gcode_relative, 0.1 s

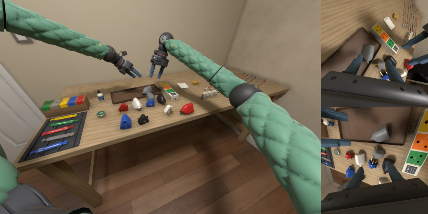R 810 231 178, -23 28 -93, 79 -51 -35, 63. L 817 369 163, 44 -54 -72, -45 -82 34, 66. Camera 147 27 433, 78 20 -59, 25 -97 0

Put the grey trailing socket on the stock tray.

M2
